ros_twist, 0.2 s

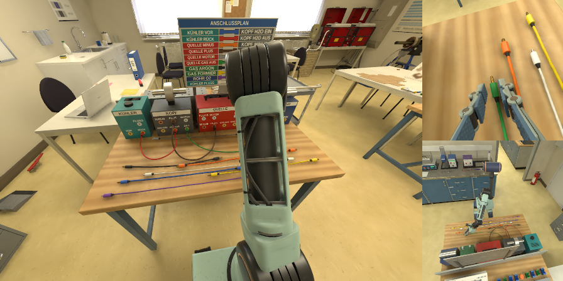R 509 -284 41, 3 -61 -79, -100 -5 0, 25. Base. Head -9 41. Camera 3 122 546, 74 -11 -66, -15 -99 0

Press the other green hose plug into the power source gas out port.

twist: {linear: {x: 0.002, y: 0.001, z: -0.047}, angular: {x: 0.00, y: 0.00, z: 0.00}}
gripper: {position: 0.025}
cmd_vel: {linear: {x: 0.000, y: 0.000}, angular: {z: 0.00}}
head: {pan: 0.00, tilt: 0.00}
